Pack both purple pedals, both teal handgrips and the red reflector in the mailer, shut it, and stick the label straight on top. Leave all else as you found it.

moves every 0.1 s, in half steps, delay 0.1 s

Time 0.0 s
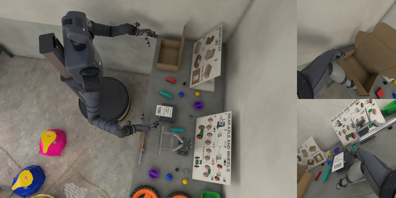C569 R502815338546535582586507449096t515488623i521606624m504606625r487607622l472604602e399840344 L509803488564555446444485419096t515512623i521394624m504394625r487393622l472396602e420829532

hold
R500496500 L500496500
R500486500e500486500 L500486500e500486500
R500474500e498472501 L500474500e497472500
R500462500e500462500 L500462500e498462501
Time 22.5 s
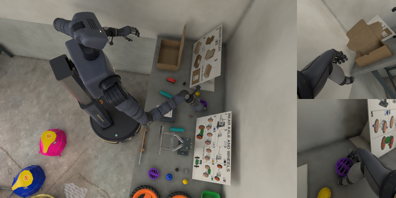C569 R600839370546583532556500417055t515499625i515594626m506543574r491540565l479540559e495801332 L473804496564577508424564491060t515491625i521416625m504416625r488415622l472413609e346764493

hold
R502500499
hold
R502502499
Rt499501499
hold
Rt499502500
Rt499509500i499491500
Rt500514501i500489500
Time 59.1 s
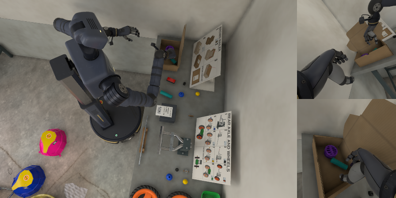C569 R538815459502599514579490561032t515515624i515579625m507543574r490540563l478539558e502796363 L473804496564577508424564491060t515491625i521416625m504416625r488415622l472413609e346764493

R478456409482478513500r500500502l501500501e542476438
R482460405483476514500r500500502
R491466403485474516500
R501478399490476519500
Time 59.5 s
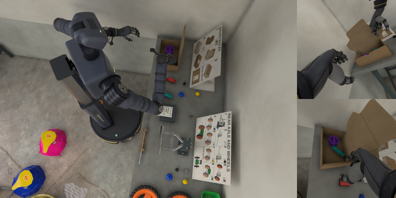C569 R533806438492600501568505574032t515515624i515579625m507543574r490540566l479539560e511791348 L473804496564576508424564491060t515491625i521416625m504416625r488415622l472413609e346764493

R513492397494476524500m500500501
R520510397501480523500
R522528400507484520500
R515542403512490514500
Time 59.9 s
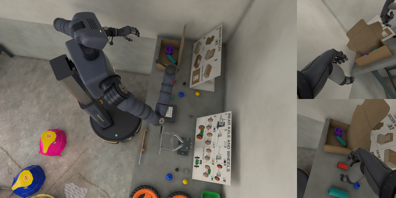C569 R535806416477597497553515583032t515515624i515579625m506543574r490540566l479539560e513787329 L473804496564577508424564491060t515491625i521416625m504416625r488415622l472413609e346764493

R503552408517496504500
R494562416517500496500
R487568427516504491500
R486562446512504492500
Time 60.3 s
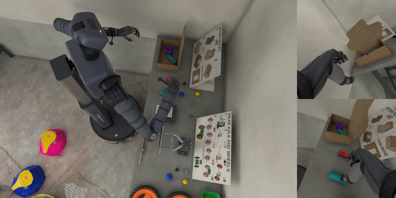C569 R535816399475597506550507586032t515515624i515579625m506543575r490540566l479539560e501785305 L473804496564577508424564491060t515491625i521416625m504416625r488415622l472413609e346764493

R488548471506502495500
R494530490503502497500
hold
hold
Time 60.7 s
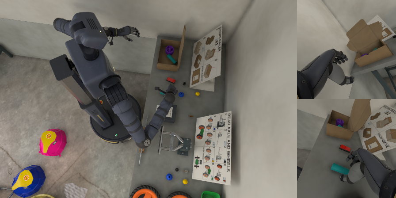C569 R533827391479597513552500585032t515515624i515579625m506543575r490540566l479539560e491784295 L473804496564577508424564491060t515491625i521416625m504416625r488415622l472413609e346764493

R500500500
hold
R500510500t500505500i500496500
R497528503
R495538504t499500500i500499500
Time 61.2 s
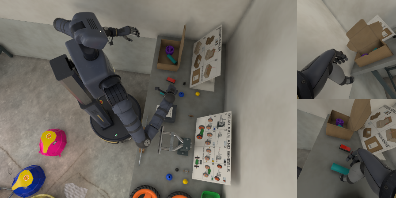C569 R533828391480597513552500585031t515515624i515579625m506543575r490540566l479539560e490784295 L473804496564577508424564491060t515491625i521416625m504416625r488415622l472413609e346764493

R497538503t500508499i501492499m500500499r500500499l500500499
R498534501t500501500i500498500r500499500l500499500
R497528503t501508499i501492499r500500499l500500499
R498518501t500498501i500502501r500500501l500500501
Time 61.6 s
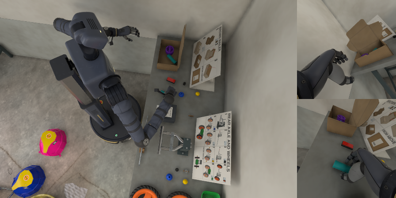C569 R532836392479597513552500585021t515522624i516572624m507543574r490540566l479539559e488787297 L473804496564577508424564491060t515491625i521416625m504416625r488415622l472413609e346764493

Rm500500501
R500500500i499504501
Rt500498500
hold
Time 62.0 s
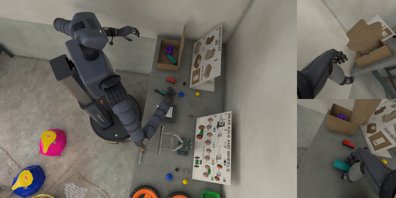C569 R532838392479597513552500585024t515520624i515574625m507543575r490540567l479539560e488788298 L473804496564577508424564491060t515491625i521416625m504416625r488415622l472413609e346764493

Rt500510500i500492500
Rt500513500i500488500l500500499
Rt500512500i501488500
Rt500504499i500495499m500500499r500500499
Rt501509497i502490497m500500497r500500497l501501498
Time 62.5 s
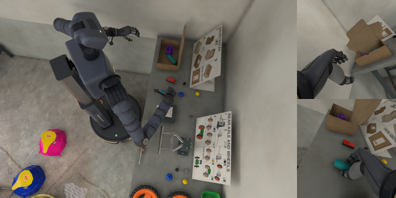C569 R532838392479597513552500585012t515528625i515566626m507543575r490540567l478539559e488788298 L473804496564577508424564491060t515491625i521416625m504416625r488415622l472413609e346764493

Rt501515495i502485495l501500497
Rt501517495i502485495m500500497r500500497l501500497
Rt501517495i502484495m500500497r500500497l500500498
Rm500500497r500500497l501500498
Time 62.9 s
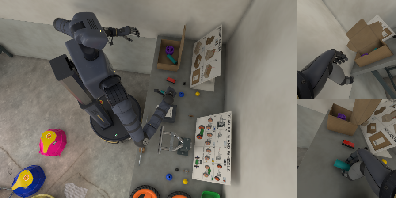C569 R532838392479597513552500585009t515530624i515564625m507544571r490540563l479539556e488788298 L473804496564577508424564491060t515491625i521416625m504416625r488415622l472413609e346764493

Rm500500497r500500497l501501498
R500496500m500500497r500500497l500501498e497504503
R500490500
R502478499m500500497r500501497l500500498
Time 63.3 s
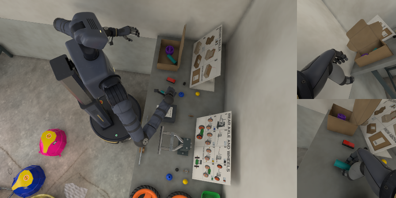C569 R532838392479597513552500585007t515531624i515563625m507544568r490540560l479540554e487788298 L473804496564577508424564491060t515491625i521416625m504416625r488415622l472413609e346764493

R503464497
R504458499m500500497l500501498
R504458499
R503468497m500501498r499501499
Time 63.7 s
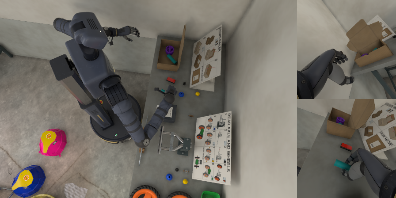C569 R533831392480597513552500585007t515532624i515563625m507544565r490541557l479540552e489786297 L473804496564577508424564491060t515491625i521416625m504416625r488415622l472413609e346764493

hold
R500498500
Rr500502499
hold
R500492503
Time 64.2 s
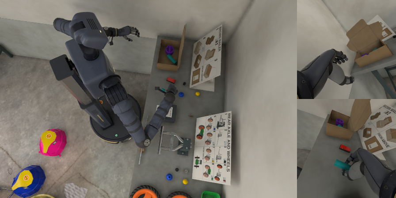C569 R533827391479597513552500585007t515532624i515563625m507545563r490543556l478541551e490785296 L473804496564577508424564491060t515491625i521416625m504416625r488415622l472413609e346764493

R501480510
R502470530502502496500
R499468561503504495500
R500470584505506493500
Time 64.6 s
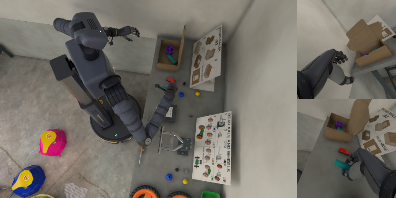C569 R533823394481597514553499585007t515532624i515563625m507545563r490543556l478541551e492786298 L473804496564577508424564491060t515491625i521416625m504416625r488415622l472413609e346764493

R498474596506508492500
R498476599507510489500
R496476598507510489500
R496476598508510491500
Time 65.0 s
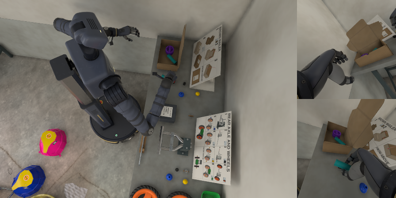C569 R534817418489597519558491581007t515532624i515563625m507545563r490543556l478541551e496795315 L473804496564577508424564491060t515491625i521416625m504416625r488415622l472413609e346764493

R498476599507510489500
R500482599504510489500
R502488601502510490500
R503500600502512490500
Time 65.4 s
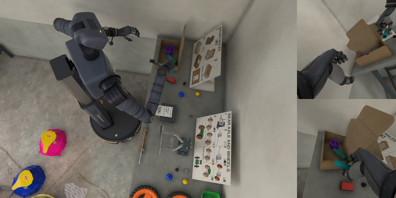C569 R534813440497597523563484576007t515532624i515563625m507545563r490543556l478541551e497800336 L473804496564577508424564491060t515491625i521416625m504416625r488415622l472413609e346764493

R502516598501514492500e494500589
R500540587500516494500e509490563
R499566569500516494500e504492544
R498578547500514497500e483504533
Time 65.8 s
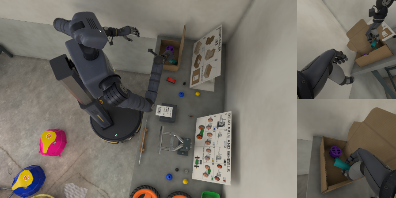C569 R534818460505597523570480569007t515532624i515563625m507545563r490543556l478541551e498800355 L473804496564577508424564491060t515491625i521416625m504416625r488415622l472413609e346764493

R497576524502510499500e474512519
R498566510502506499500e477512507
R498550501e484508500
R502532499
